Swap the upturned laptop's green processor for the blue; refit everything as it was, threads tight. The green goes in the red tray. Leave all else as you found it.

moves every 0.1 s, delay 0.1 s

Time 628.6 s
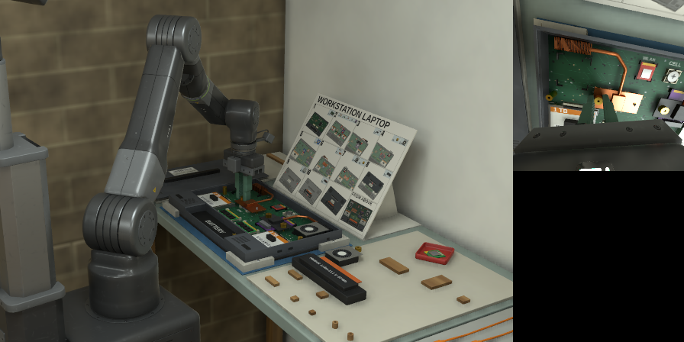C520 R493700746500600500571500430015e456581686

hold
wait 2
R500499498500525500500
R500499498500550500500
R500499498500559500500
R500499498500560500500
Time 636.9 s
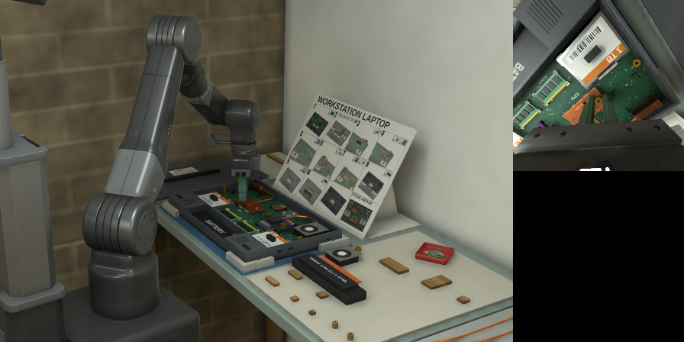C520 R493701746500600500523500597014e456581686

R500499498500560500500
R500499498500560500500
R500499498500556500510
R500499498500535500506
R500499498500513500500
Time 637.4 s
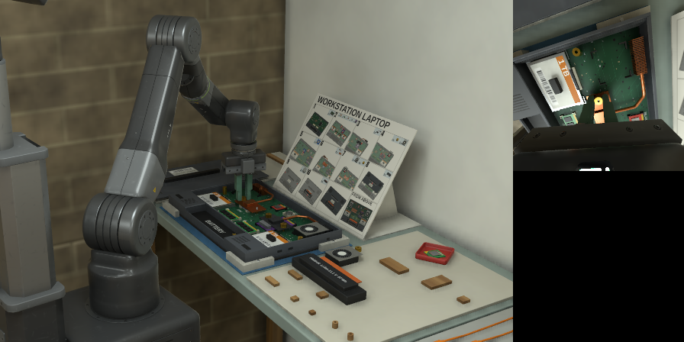C520 R493701746500600500597500524014e456581686

hold
R500499499500496500500
R500499499500475500500
R500499499500452500500
R499499499501442500500
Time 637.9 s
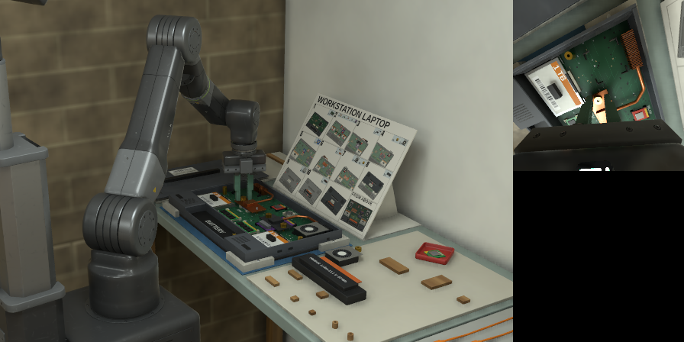C520 R493701746500600500598500519020e456582686

R499499499501440500500
R500499499500440500500
R500499499500440500500
R500500499500440500500
R500499498500440500500
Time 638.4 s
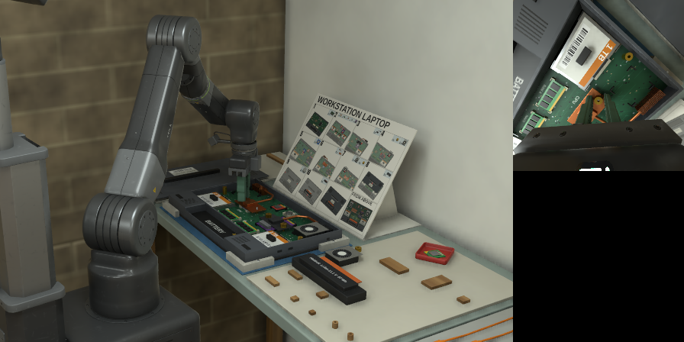C520 R493701746500600500519500598020e456582686

R500499499500440500500
R500499499501440500500
R500499499500440500500
R500499498500440500500
R499499499500440500500
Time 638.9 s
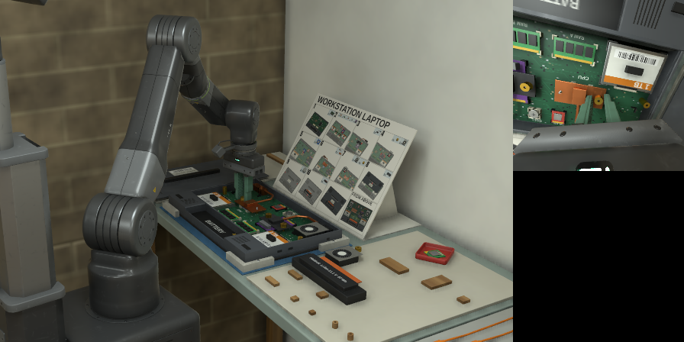C520 R493701746500600500420500560020e456581686

R500499498500440500500
R500499499500440500500
R500499499501441500500
R500499499501441500500
R500499498500440500500
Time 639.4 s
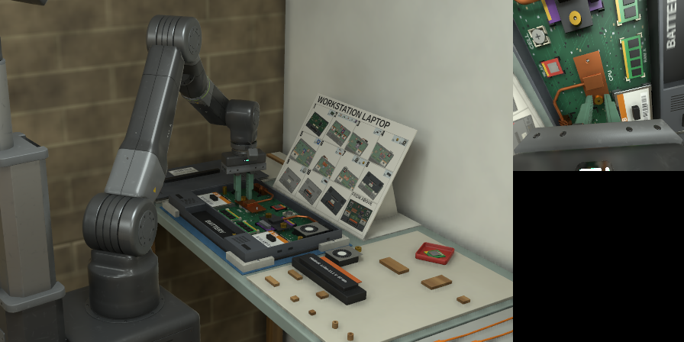C520 R493701746500600500411500454020e456581686

R500499499500440499500
R500499499500440499500
R499499498500440500500
R499499499500440500500
R500499499500440500500
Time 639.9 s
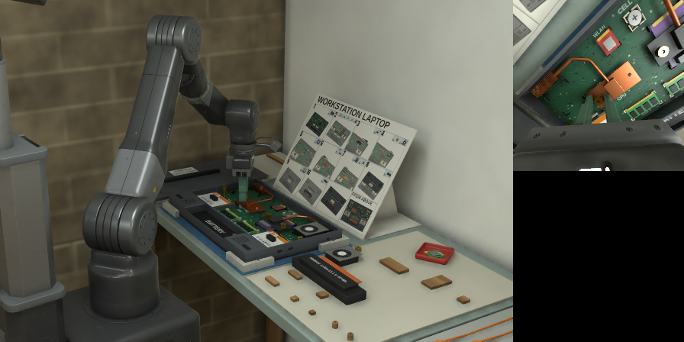C520 R493701746500600500503500400020e455581686

R500499499500444500480
R500500498501465500500
R500500498501487500500
R500499499
hold
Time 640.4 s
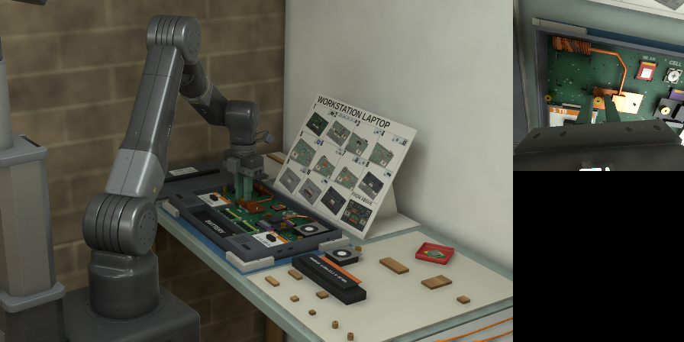C520 R493701746500600500571500430020e455581686

hold
hold
hold
R500499499500525500500
R500499499500550500500
R500499499500559500500
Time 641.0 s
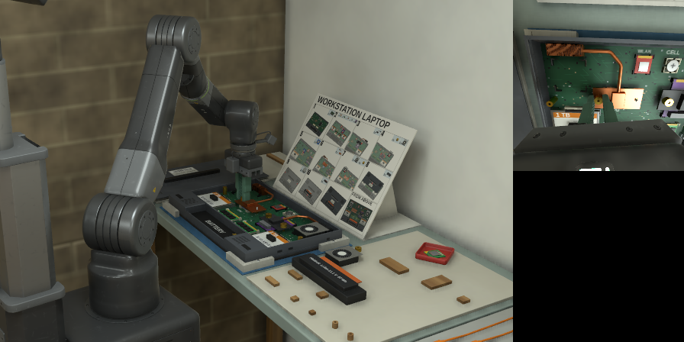C520 R493701746500600500551500414014e455581686

R500499499500560500500
R500498499500560500500
R500498499500560500500
R500498498500560500500
R500499498500560500500
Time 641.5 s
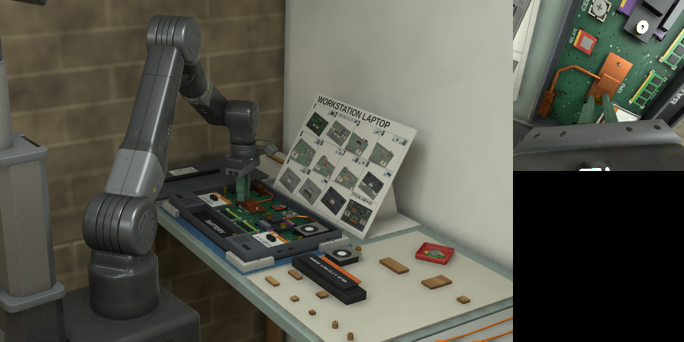C520 R493701746500600500445500416014e455582686

R500498498500560500500
R500498498501560500500
R500498498501560500500
R500499498500560500500
R500498498500560500500
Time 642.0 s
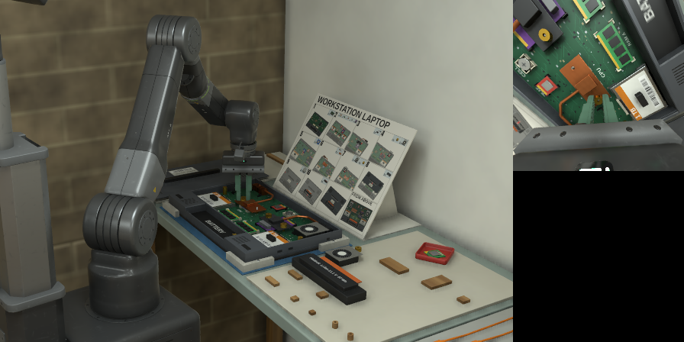C520 R493701746500600500400500502014e455581686

R500498498500560500500
R499498498500560501500
R499499498500560501500
R499499498500560500500
R499499498500560500500
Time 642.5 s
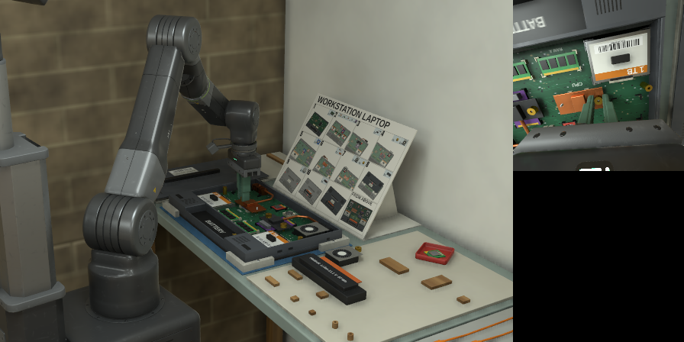C520 R493701746500600500468500595014e456582686

R499499498500560500500
R499499499500560500500
R499499499500560500500
R499499499501560500500
R499499499501560500500
